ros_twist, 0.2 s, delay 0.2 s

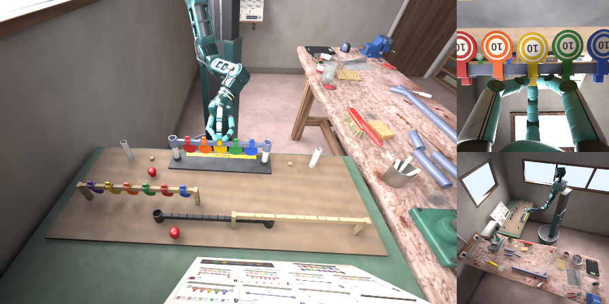R 476 355 147, 81 40 -43, -18 87 47, 8, tips 0 -15 152, 13 8 152, -6 4 149. Base. Camera 934 642 612, -62 -34 -71, -49 87 1

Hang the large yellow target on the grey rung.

twist: {linear: {x: 0.000, y: 0.000, z: -0.005}, angular: {x: 0.00, y: 0.00, z: 0.00}}
gripper: {position: 0.006}
thumb: {thumb_x: 0.000, thumb_y: -0.037, thumb_z: 0.014}
index: {index_x: 0.028, index_y: 0.033, index_z: 0.022}
middle: {middle_x: 0.000, middle_y: 0.002, middle_z: 0.007}
cmd_vel: {linear: {x: 0.000, y: 0.000}, angular: {z: 0.00}}
